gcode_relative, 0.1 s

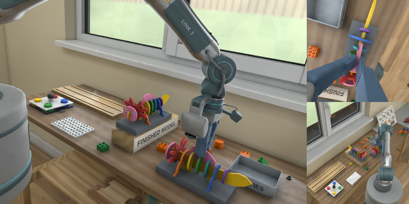R 488 -467 109, -3 0 -100, -99 -13 3, 5. Base. Camera -80 -763 481, 70 62 -35, 69 -72 10

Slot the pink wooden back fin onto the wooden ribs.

G91 G1 X0.0 Y0.0 Z0.0 A0.0 B0.0 C0.0 S19.6
